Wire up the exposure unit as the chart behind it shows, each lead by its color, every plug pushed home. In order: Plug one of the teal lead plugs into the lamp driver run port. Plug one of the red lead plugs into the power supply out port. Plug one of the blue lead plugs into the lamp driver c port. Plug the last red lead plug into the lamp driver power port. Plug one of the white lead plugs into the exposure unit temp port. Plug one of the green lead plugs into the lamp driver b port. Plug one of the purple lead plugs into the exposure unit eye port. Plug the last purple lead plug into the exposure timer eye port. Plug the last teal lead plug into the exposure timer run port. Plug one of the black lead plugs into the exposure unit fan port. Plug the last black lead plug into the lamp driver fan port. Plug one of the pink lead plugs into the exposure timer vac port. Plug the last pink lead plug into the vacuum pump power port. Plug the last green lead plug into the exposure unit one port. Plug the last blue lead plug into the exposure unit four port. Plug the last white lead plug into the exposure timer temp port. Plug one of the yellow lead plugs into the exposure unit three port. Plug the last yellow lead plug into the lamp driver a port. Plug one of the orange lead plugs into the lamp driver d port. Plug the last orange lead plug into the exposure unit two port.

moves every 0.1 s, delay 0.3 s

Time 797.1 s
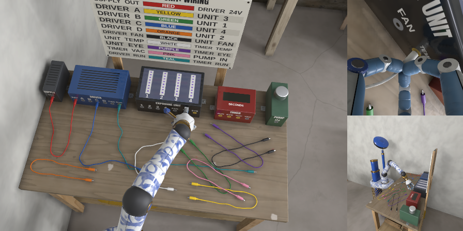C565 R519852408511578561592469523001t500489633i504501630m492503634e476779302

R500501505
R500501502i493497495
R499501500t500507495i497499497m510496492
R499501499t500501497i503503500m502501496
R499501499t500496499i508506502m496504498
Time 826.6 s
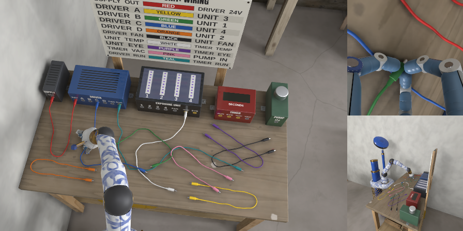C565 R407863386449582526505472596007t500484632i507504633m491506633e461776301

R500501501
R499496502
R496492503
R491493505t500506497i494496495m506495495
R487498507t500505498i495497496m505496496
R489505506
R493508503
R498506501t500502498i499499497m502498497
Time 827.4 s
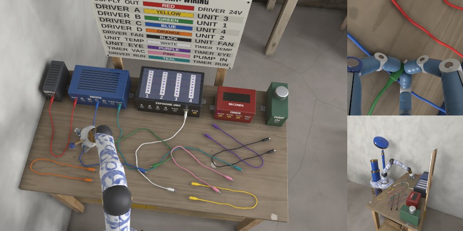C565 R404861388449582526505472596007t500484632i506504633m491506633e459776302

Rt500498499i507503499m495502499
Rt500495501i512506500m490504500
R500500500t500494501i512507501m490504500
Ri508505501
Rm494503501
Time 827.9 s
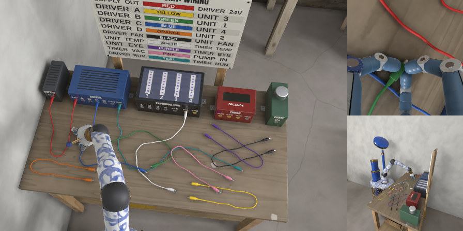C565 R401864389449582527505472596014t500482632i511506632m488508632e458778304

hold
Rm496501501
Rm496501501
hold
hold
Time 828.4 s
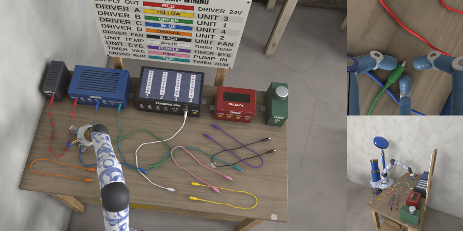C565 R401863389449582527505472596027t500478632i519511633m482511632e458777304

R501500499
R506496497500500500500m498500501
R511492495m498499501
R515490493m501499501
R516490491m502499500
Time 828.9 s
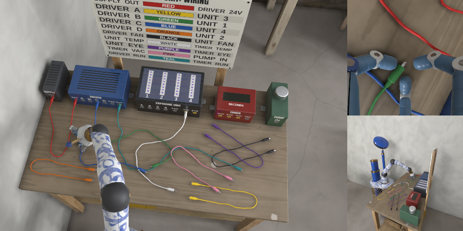C565 R402863389449582527504472596029t500478633i519511633m480512632e458777303

R516491491
R514493492
R509496495
hold
hold
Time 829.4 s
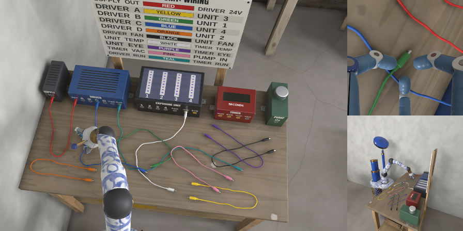C565 R410858385449582527505471596028t500478633i519511633m480511633e462773296

hold
hold
R495505504500494500500
R491510507500489500500
R493513506500492500500
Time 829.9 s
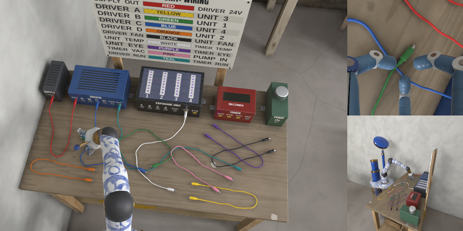C565 R411858384449582527505472596028t500478633i519511633m480511633e462772296

R496512502500497500500t500503500i498499500m503499500
R498508501501499500500t500505500i496497500m505497500
hold
R500503500t500505500i496497500m504496500
Rt500505499i495498500m505496499
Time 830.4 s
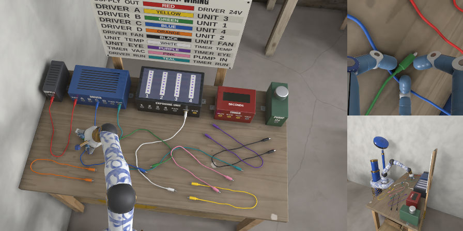C565 R408863386447582521493471596025t500479633i518510633m482511633e463777303

R500503500i495498500m505496499
Rt500505500i495498500m505495499
Rt500504500i495497500m504495499
Rt500504500i496497500m504495499
Rt500500499i500500499m504495499
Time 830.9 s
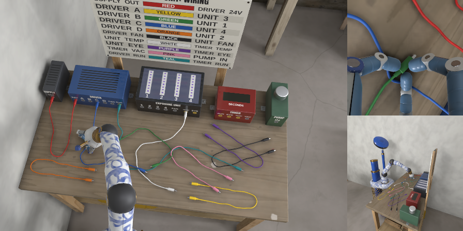C565 R408864386447582521493471595012t500486633i511506633m489509633e463777303

Rt500502499i497498498m502497498
R499500500t500505497i494497496m505495495
R499497500i494496496m506495495
R500494500t500506497i494497497m507494495
R500491500t500505497i497498498m506494495
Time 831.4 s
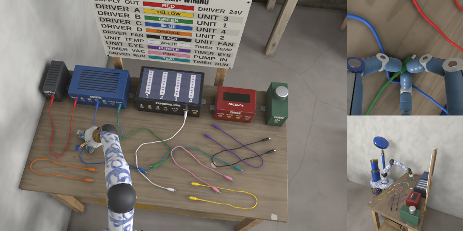C565 R408863386447582521493471595008t500486633i508505631m490508634e463777303

R500488500
R500486500
R500485500
R500485500
R500491500
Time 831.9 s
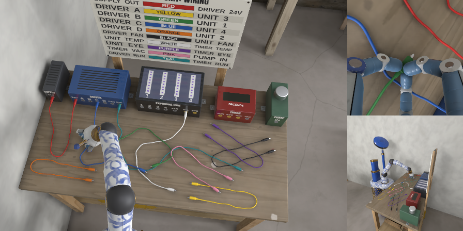C565 R408858386447582521493471595006t500486633i506503630m490508634e462776301

R501497500
hold
hold
R495502503499502499500t500506496i497498499m507494494
R491504506498505497500t500507496i496498498m508493493
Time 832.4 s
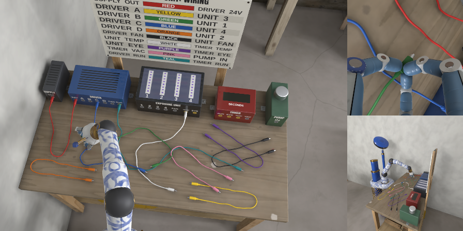C565 R408854386447582521494471595006t500486633i506503630m490508634e462775299

R490505507497512494500t500507495
R491505506497519493500i495498498
R491506505499524497500t500508494i495497497m509492492
R492508504503526502500t500509494i494497497m510491491
R493511504505520504500t500510493i494497496m511491490
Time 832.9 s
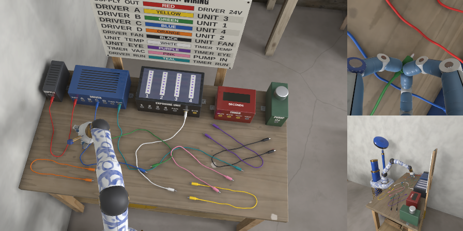C565 R404857389458586528513475596005t500487634i505503629m491508634e455775300

R494512503505512504500i496498499m509490491
R497512502503506503500i498499500m508489491
R499510500t500508495i497498499m507493494
R500506500t500503498i499500499m502497498
Rt500499500i501500500m499500500
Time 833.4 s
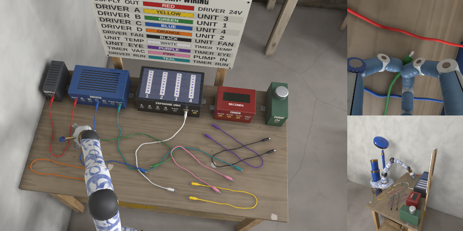C565 R401863392462582543539472588002t500487634i502501627m493509633e450773297

Rt500498500i501501500m498500500
Rt500497500i502501500m498501500
Rt500497500i502501500m497501500
Rt500494500i508505502m494502500
Rt500490501i513508504m490502500
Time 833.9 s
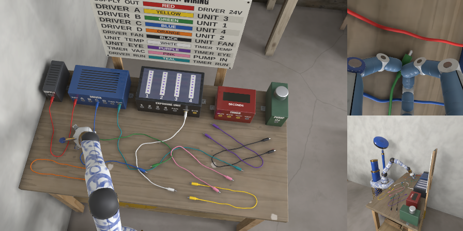C565 R401864392462582543539472588005t500485633i504501627m492510633e450774298

Rt500490501i512508505m492501500
Rt500491500i509505504m494500500
hold
Ri502501501
Ri501501501m499499500
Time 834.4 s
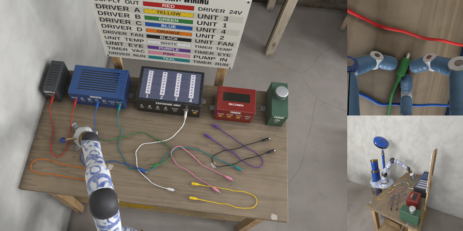C565 R401863392462582543539472588026t500477632i516509631m483512633e450774298

Rm499499500
Rm499499500
Rt500499501
Rt500500502m499499500
R500496499
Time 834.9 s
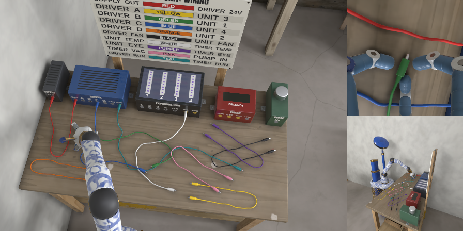C565 R401863392462582543539472588029t500474632i518510633m482511633e450774298

R501490498t500500502
R505487494t500503500
R509487490t500504499m500501500
R510490489
R509496490
R505499495
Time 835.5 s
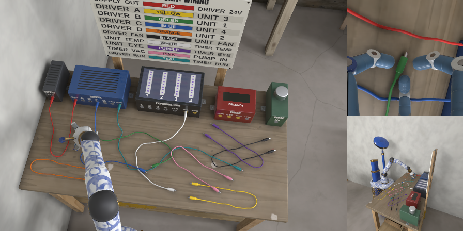C565 R404858389462582544539471588028t500477633i518510633m481510633e451771294

hold
R500500500
hold
R500500500500499500500
R500500502500494500500
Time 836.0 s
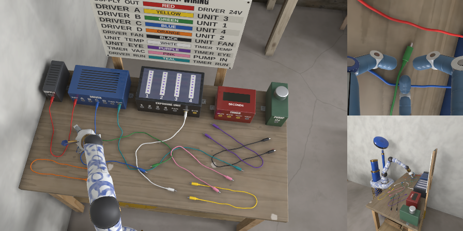C565 R406857386462582543539471588027t500478633i518510633m481511633e452769291

R499501504500489500500
R498503505500483500500
R498504506500479500500
R499506508500476501500
R498507508500477501500
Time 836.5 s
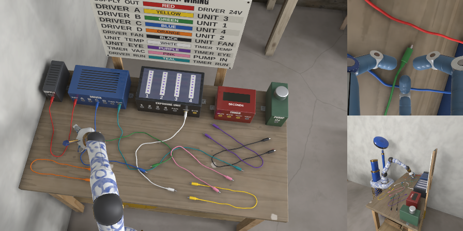C565 R405858387456582537524471593027t500478633i518510633m481511633e456772295

R498509505500486501500
R499510502500495500500t500502500i498499500m503498500
R499507501t500505500i496497500m505497500
R499503501
R500501500t500504500i496497500m505497500
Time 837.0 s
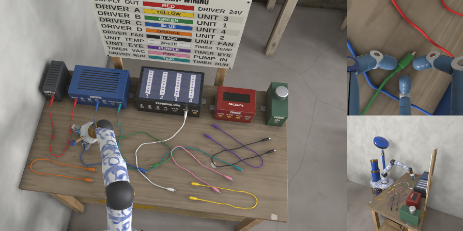C565 R404863390447582521494471596025t500479633i517510633m482510633e461780306

R500501500t500504500i495498500m505497500
R500501500t500504500i495498500m505497500
R500501500t500504500i495498500m505497500
Rt500504500i495497500m505497500
Rt500500499i499499499m501499499
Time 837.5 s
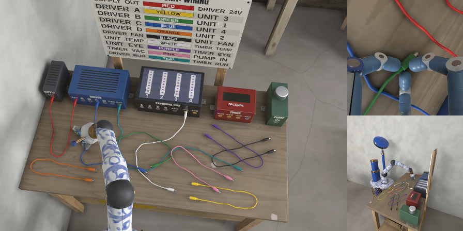C565 R404864391447582522494471596010t500486633i511507633m489506633e461780307

Rt500503498i496497498m504497497
Rt500505497i494497496m507496495
R499498499
R499495500
R500493500i497498498
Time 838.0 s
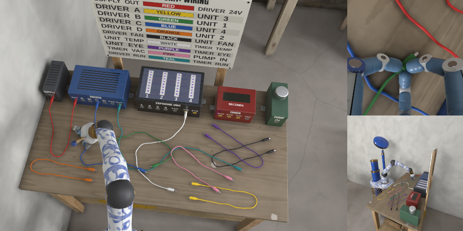C565 R404864391447582522495471596007t500487633i509505632m490505634e461780307

R501491500t500504497
R500488500t500503498i499499500m504497497
R500487500i499500500
R500485500
R500485500t500503498i498499499m505496496
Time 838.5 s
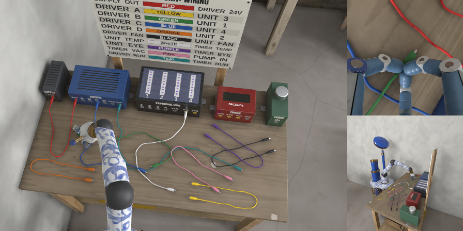C565 R404859390447582522495471596002t500489632i506503630m492506633e461779305

R500490500t500504498i497499499m506496496
hold
hold
Rm506495495
hold
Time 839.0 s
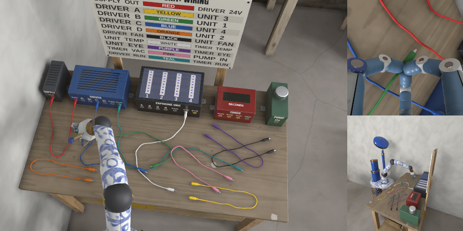C565 R404854390447582522495471596002t500489633i505503631m492506633e460777303

R500500501499501500500t500505497i496498498m507495495
R501499505498505497500t500506496i495497496m509494493
R502497509497511493500
R501496510495518490500
R500496511494524489500t500507495i494497496m510493492
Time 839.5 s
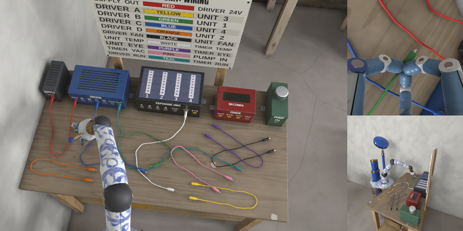C565 R404854391449583522497473596002t500489633i505503631m492506634e459777304

R501496512493528490500t500508495i493497495m511492491
R502496513494531492500t500509494i492496494m512492490
R502497514497533496500
R502497514501533499500
R502497513505532501500
